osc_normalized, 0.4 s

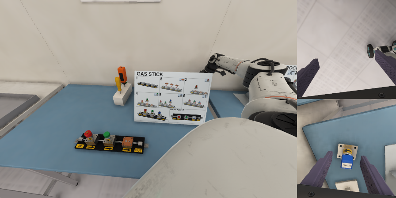R 364 -735 905, 20 9 -97, -41 91 0, 64. L 329 501 1210, 0 0 -100, 0 -100 0, 128. Base. Head -41 41. Camera 133 -56 1370, 56 -50 -66, -66 -75 0

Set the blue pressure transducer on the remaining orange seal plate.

[-0.002, 0.000, -0.174, 0.000, 0.000, 0.000, 0.01, 0.000, 0.000, 0.000, 0.000, 0.000, 0.000, -1.00, 0.000, 0.000, 0.000, 0.000, 0.000]
